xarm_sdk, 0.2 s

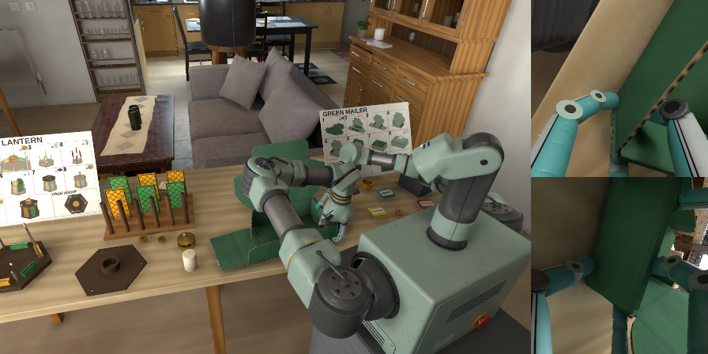R 525 -85 852, -25 77 -58, 26 64 73, 63, tips 0 -39 146, 34 21 146, -33 20 146. L 397 -68 825, 1 4 -100, 59 81 3, 5, tips 0 10 145, 8 -5 146, -10 -7 146. Base. Camera -227 502 1605, 74 -37 -56, -44 -90 1
right.set_servo_cartesian([525.3, -84.9, 852.4, 128.8, -20.9, -177.9])
right.set_gripper_position(375)
right.move_thumb(0.0, -38.6, 146.5)
right.move_index(34.4, 21.4, 146.4)
right.move_middle(-33.3, 20.1, 146.2)
left.set_servo_cartesian([396.7, -68.1, 824.7, 178.2, -0.9, 144.1])
left.set_gripper_position(29)
left.move_thumb(0.0, 10.0, 145.4)
left.move_index(7.8, -4.7, 145.5)
left.move_middle(-10.0, -7.0, 145.9)
base.move(0.0, 0.0, 0.0)

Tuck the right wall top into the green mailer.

right.set_servo_cartesian([531.3, -82.9, 857.0, 128.9, -20.9, -177.4])
right.set_gripper_position(280)
right.move_thumb(0.0, -38.8, 146.5)
right.move_index(31.3, 11.5, 145.4)
right.move_middle(-29.5, 21.0, 146.5)
left.set_servo_cartesian([397.8, -68.1, 825.8, 178.1, -0.8, 144.3])
left.set_gripper_position(10)
left.move_thumb(-1.0, -3.1, 138.2)
left.move_index(-11.2, 3.3, 133.5)
left.move_middle(9.0, 8.0, 131.9)
base.move(0.1, -0.1, 0.0)
